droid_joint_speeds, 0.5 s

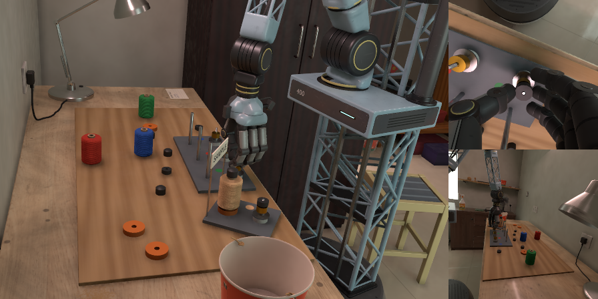R joints 2 24 13 138 -18 18 -67, 478 70 83, 0 0 -100, -6 100 0, 22, tips 0 -23 175, 30 18 177, 0 22 178, -30 17 177. Torso joints 526. Camera 1171 1010 623, -52 -75 -41, -85 52 11

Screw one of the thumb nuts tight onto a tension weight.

[-0.44, -0.01, -0.49, 0.00, 0.66, -0.03, 1.45, 0.95, 0.000, 0.000, 0.000, 0.000, 0.000, 0.000, 0.000, -0.003, -0.002, 0.000, 0.000, 0.000, 0.000]
